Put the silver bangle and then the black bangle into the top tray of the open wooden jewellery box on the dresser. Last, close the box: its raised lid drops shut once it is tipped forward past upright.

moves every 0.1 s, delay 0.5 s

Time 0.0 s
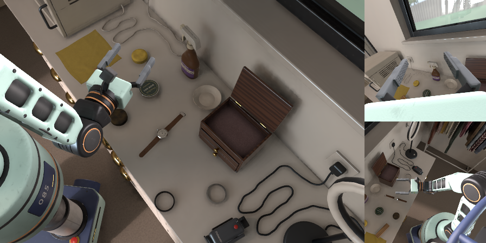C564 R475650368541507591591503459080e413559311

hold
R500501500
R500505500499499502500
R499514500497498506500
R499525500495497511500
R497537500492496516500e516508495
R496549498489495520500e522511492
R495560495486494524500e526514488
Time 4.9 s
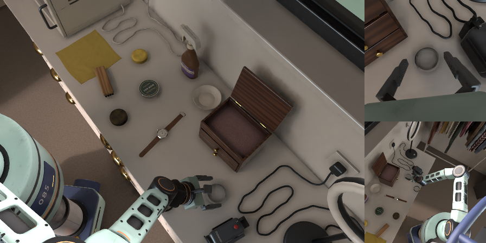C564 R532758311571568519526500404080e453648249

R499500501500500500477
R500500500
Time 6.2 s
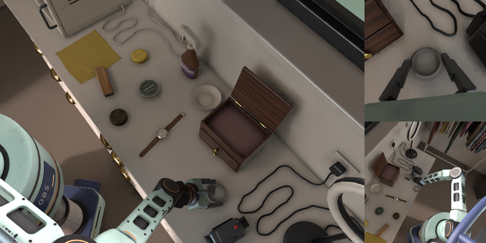C564 R534763312571568519526500404067e454652250

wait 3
R500499500
hold
hold
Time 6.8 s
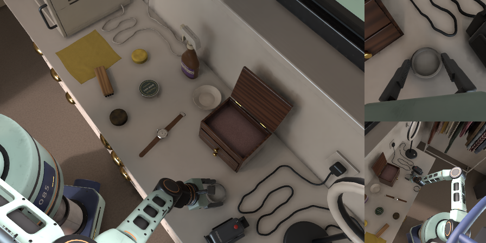C564 R534763312571568519526500404067e454652250

R500493500
R501484502
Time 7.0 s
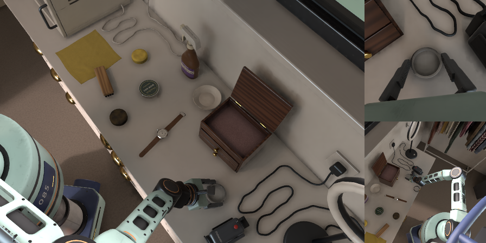C564 R534763311571568519526500403067e453652249

R502469504500499500500
R503455508500497500500
R506443512500495500500
R508436517500492500500
R511433523500490500500
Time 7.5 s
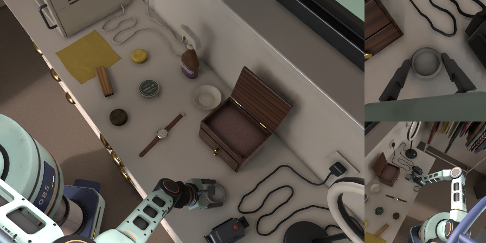C564 R534763311571568519526500403067e453650249

R515435530500489500500e501440526
R520444540500489500500
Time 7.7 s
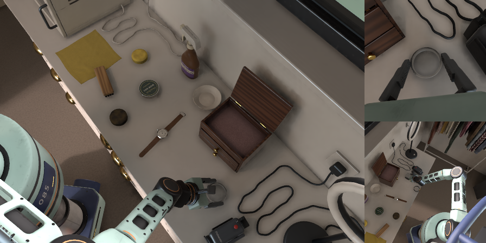C564 R534758312571568520526500404067e453645250

R526457549500490500500
R531473557500491500500
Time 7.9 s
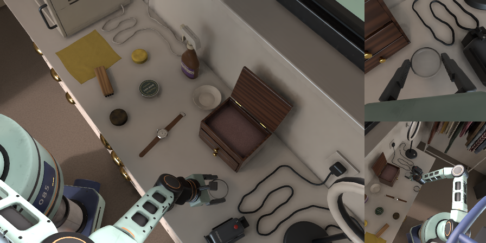C564 R535749314570568521529500404067e453636251

R534486561500492500500
R534495561500494500500
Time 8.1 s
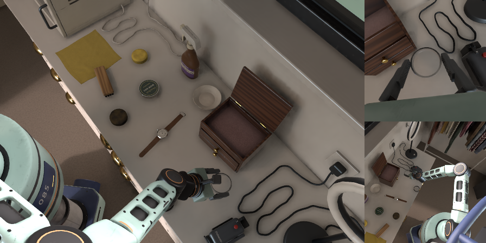C564 R537739317569568525534500406067e453627254

R532500559500495500500
R528502552500496500500
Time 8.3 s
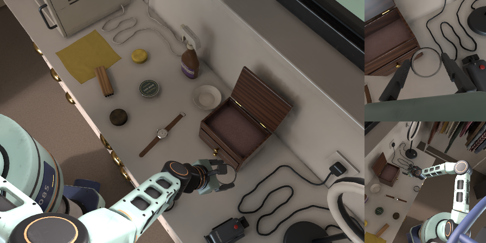C564 R541729325567568530541500409067e454620260

R523502544500496500500
R517501533
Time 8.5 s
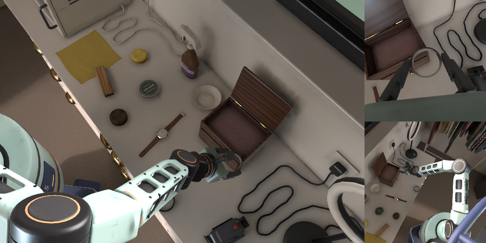C564 R545726332566568532544500410067e458618268

R512500522500498499500
R507500513
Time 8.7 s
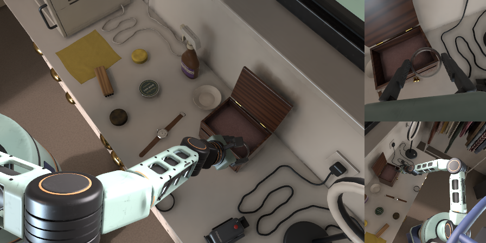C564 R550726341564568535547500412067e462619277

hold
hold
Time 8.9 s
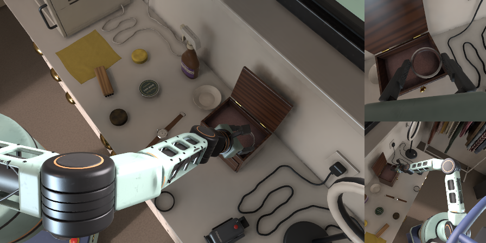C564 R555726349564568536549500413067e465621284

hold
hold
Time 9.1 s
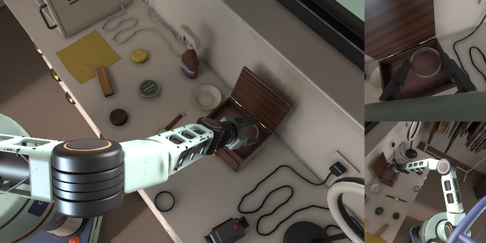C564 R558727355563568537551500414067e466622289

R499506500500499500500
R499513500
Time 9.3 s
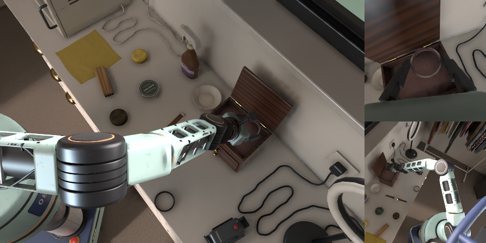C564 R559727357563568537551500414067e466622290

R499522501
R500527501500499500500
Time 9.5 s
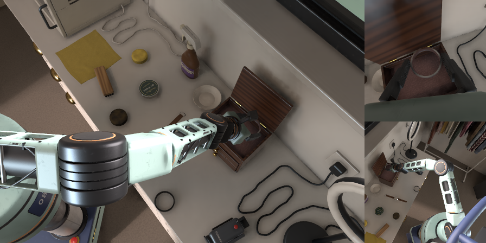C564 R559727357563568538551500414067e467622290

R500527500
R500524500
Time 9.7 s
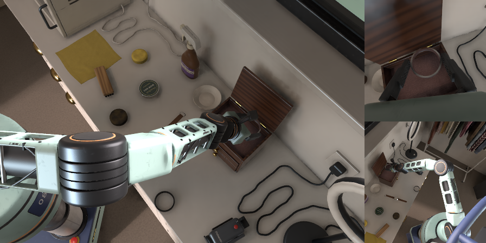C564 R559727357563568538551500414067e467623290

R499518500
R500512500500500500510
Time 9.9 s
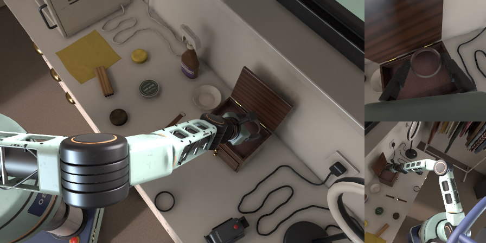C564 R559730357563568538552500415067e467625289

R499507500500500500505
hold
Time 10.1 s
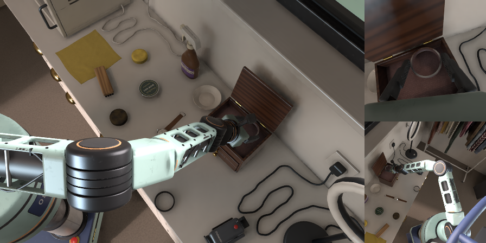C564 R559734357563568538552500415067e468629289

hold
hold
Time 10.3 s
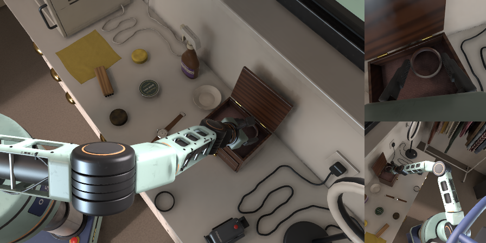C564 R559738357563568538552500415067e469633288

hold
hold
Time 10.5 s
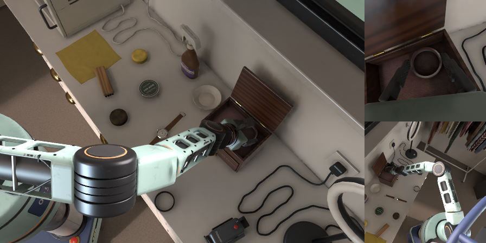C564 R559739357563568538552500415067e469634288

hold
hold
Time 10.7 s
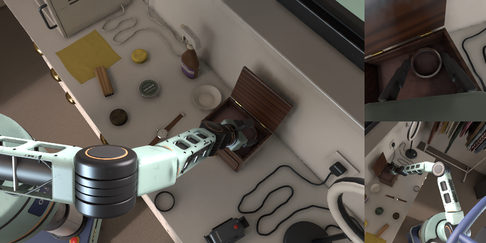C564 R559740357563568538552500415072e469635288

hold
R500499501
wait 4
R498493499
R495484497500500500508
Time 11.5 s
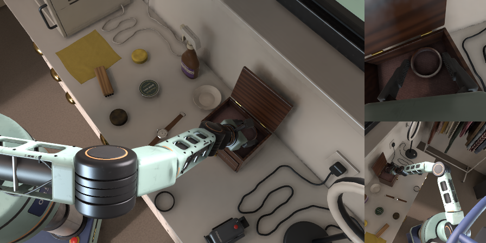C564 R559740357563568538552500415072e469635288

R488469492e491466494
R479458486500501500500e485454486
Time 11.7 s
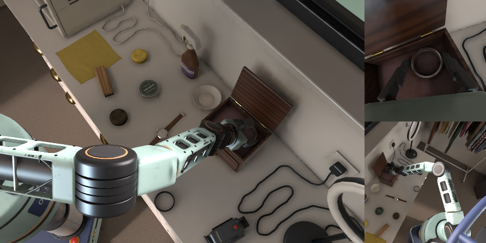C564 R559740357563568538552500415072e469634288

R464462476500503501500
R452473467500506501500
R442487460500507501500
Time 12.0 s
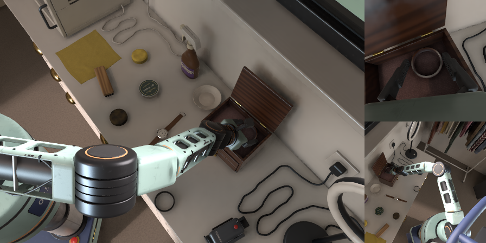C564 R558738357563568538552500415072e469633288

R438496457500508501500
R436504456499508501500
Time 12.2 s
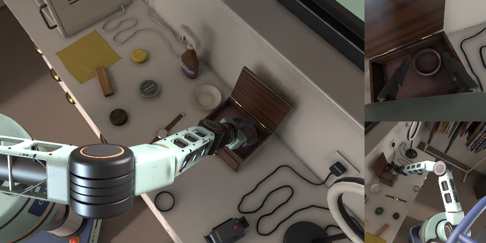C564 R555731355563568538552500415080e467627286

R436510456500508501500e476496454
R437516457500508501500e478505455
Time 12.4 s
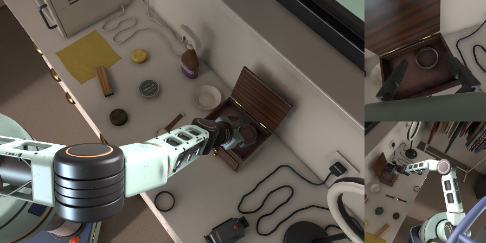C564 R550727351563568537550500413080e464620281

R437522457500508501500
R438525458500508501500
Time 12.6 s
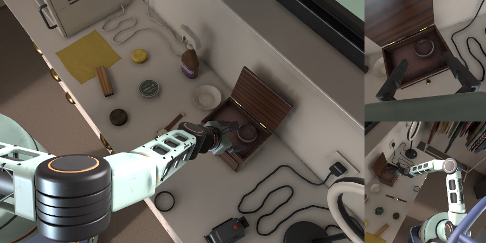C564 R540726345565568534547500411080e460617273

R438526458500508501500
R439526459500508501500
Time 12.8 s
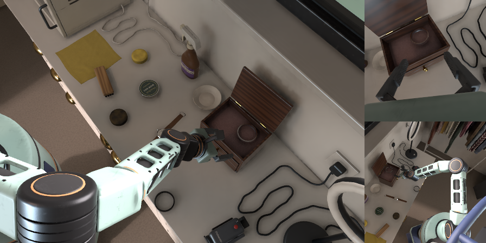C564 R528728336566569530542500409080e456616266

R439526459499508501500
R440526460499507501500
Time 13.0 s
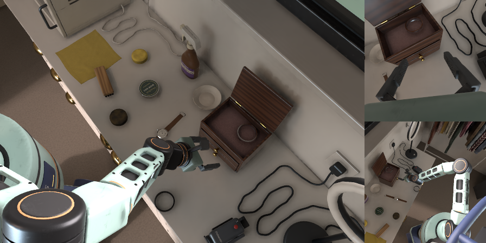C564 R521730331567569528539500408080e453617259

R443525461499507501500
R449523465500506501500e474525468
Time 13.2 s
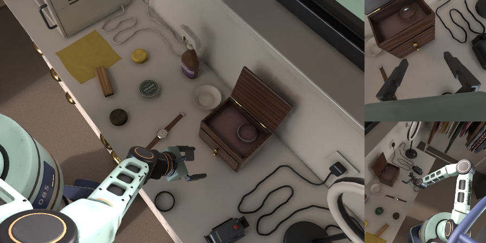C564 R512734325567569525535500406080e449620252

R457519470500506501500e476523473
R468514478e481516480
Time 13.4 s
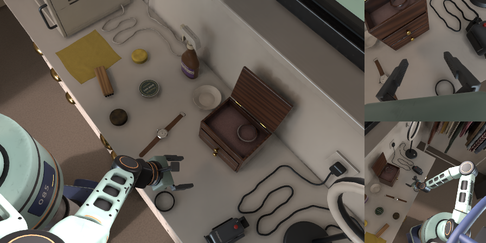C564 R502738318568570522531500405080e446625245

R477510485500503500500e486512485
R486505491500502500500e492507492
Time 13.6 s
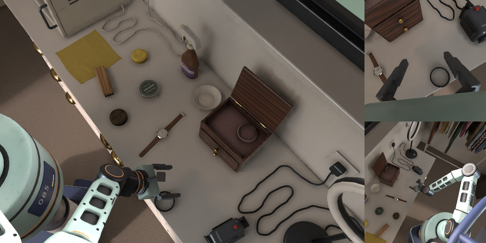C564 R491743310569570519526500404080e441629239

R493503496
hold
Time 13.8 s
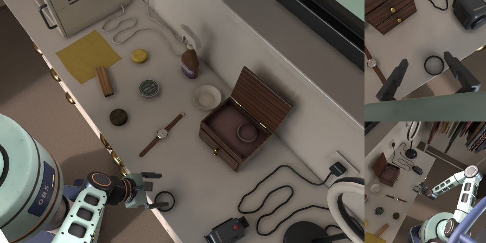C564 R486746307569571517524500403080e437632234

hold
hold
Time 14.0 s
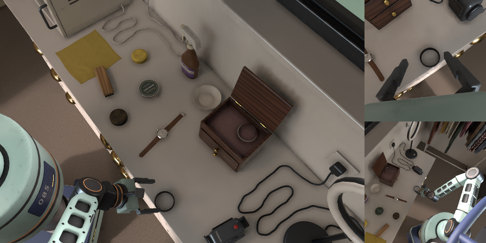C564 R481748303569571516522500402080e435635231

hold
R503504501
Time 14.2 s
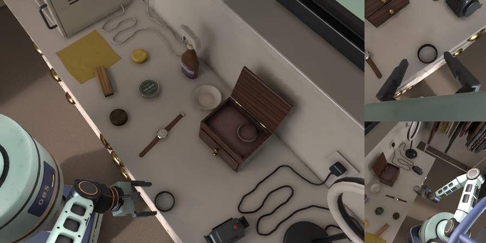C564 R480748303569571515521500402080e434636230

R508509501
R515517503
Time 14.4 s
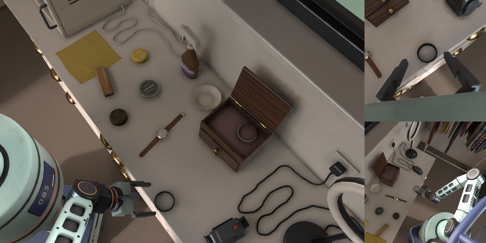C564 R480748303569571515521500402080e434636230

R520523503
R521526504
R520527504
R517524503
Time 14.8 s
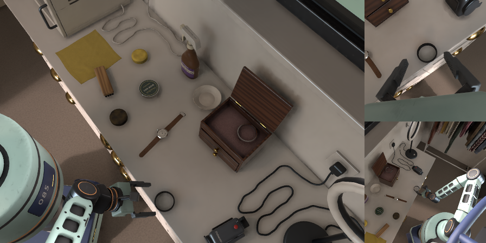C564 R480749303569571515521500402080e434637231

R513521503
R509516502
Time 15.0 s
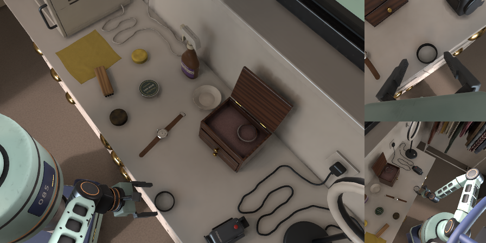C564 R483751303569571515521500402080e436639231

R506511502
hold
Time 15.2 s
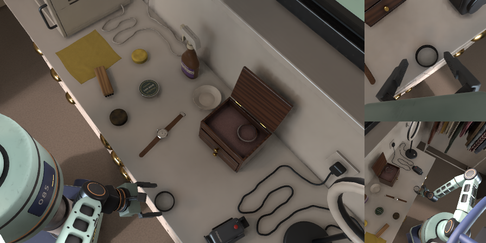C564 R486756304569571515521500402080e438643233

hold
hold
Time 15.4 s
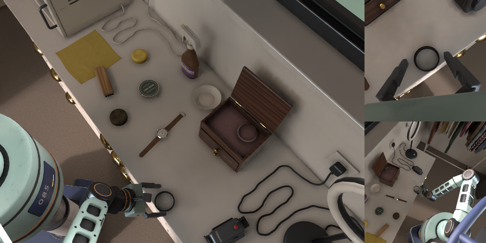C564 R489759304569571515521500402080e439647233

R500500500500500500477
hold
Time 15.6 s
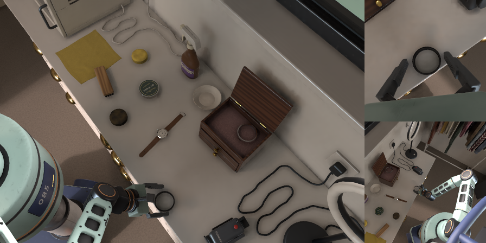C564 R490762305569571515521500402080e440649234

hold
hold
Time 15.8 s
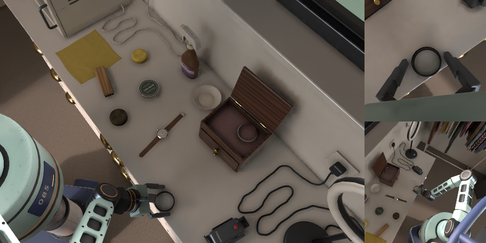C564 R491763305569571515521500402080e440650234

hold
hold
hold
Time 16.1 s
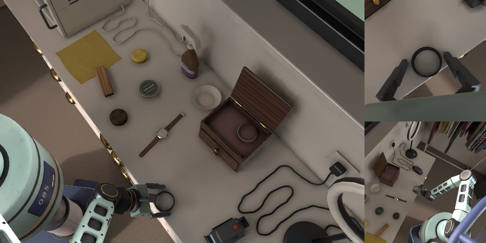C564 R491763305569571515521500402080e440650234

R500499500
hold
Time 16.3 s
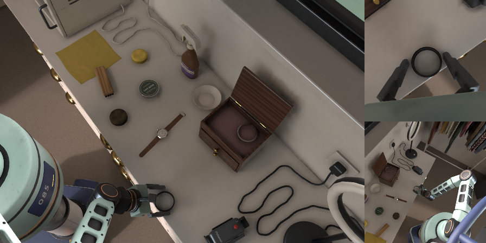C564 R491763305569571515521500402067e440650234

hold
R502494502
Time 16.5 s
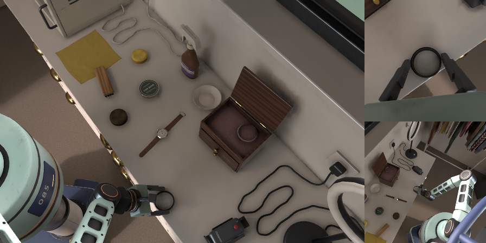C564 R491763305569571515521500402067e440650234

R505487505
R512474513500499500500
R518464521500498500500e516464520
R526458530500496500500
R533456537500495500500
R537456542500493500500
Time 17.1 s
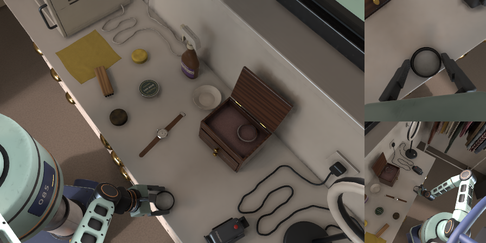C564 R491762305569571515521500402067e440648234

R540456545500493500500
R540457547500492500500
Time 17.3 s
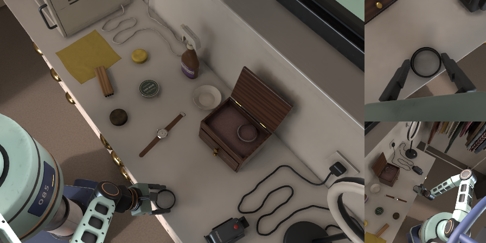C564 R493759307569571515521500402067e442644237

R540457547500492500500
R541460548500491500500
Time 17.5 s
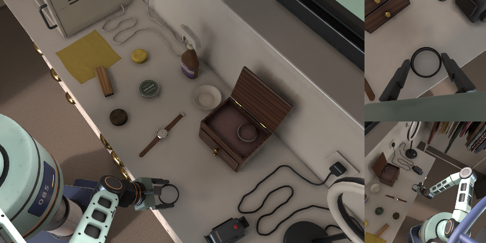C564 R497752311569571517523500403067e446637241

R542463548500491500500
R544469551500491500500
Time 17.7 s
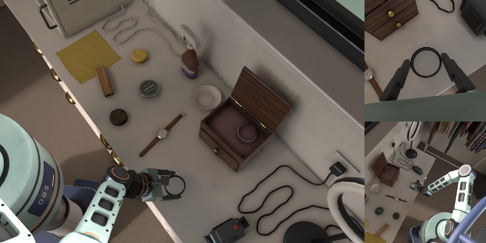C564 R503746318568571519527500404067e449630247

R545476552500490500500
R545484552500490499500
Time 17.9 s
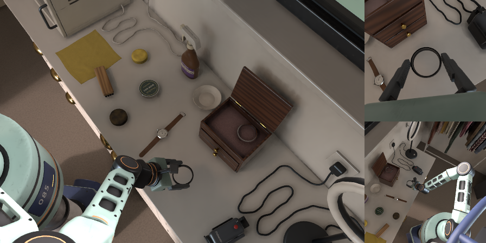C564 R509739325567571522531500405067e452624254

R543492550500490499500
R538498544500492499500
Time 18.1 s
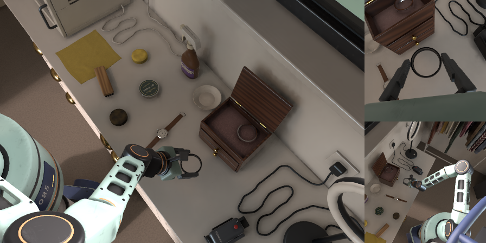C564 R515733332566571525535500406067e454618260

R532501537500493500500
R524502528500495500500
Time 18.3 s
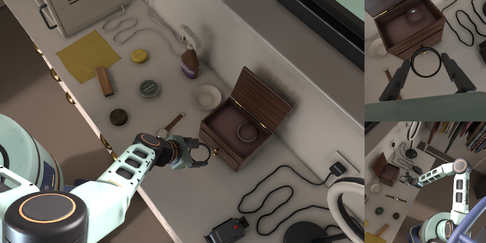C564 R524728342564571529541500409067e456615268

R517501519500496500500
R509501511
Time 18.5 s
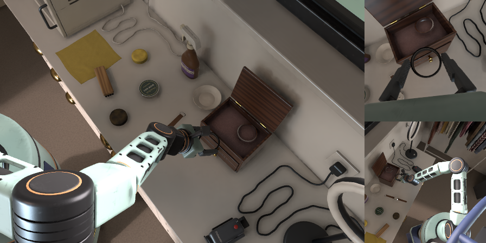C564 R529726348563571531545500410067e459615275

hold
hold
